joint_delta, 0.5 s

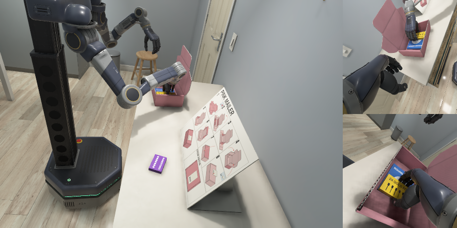R joints 28 51 -63 74 76 -80 -59, 498 -46 34, 0 1 -100, -2 100 1, 50, tips 15 15 124, 21 80 125, 4 80 125, -13 79 122, -28 76 110. L joints 70 52 -52 112 75 -99 -21, 418 266 182, 0 0 -100, -71 71 0, 44, tips 15 -17 125, 21 -76 126, 4 -76 125, -13 -77 121, -27 -79 110. Torso joints 553. Base. Camera 249 -1131 660, 22 80 -56, 97 -17 15

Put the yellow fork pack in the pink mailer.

R500500500500500500500519t500488500i500512500m500511500r500511500l500514499 L500500500500500500500501t500500500i499500500m500500500r500500500l500500500 B500500500
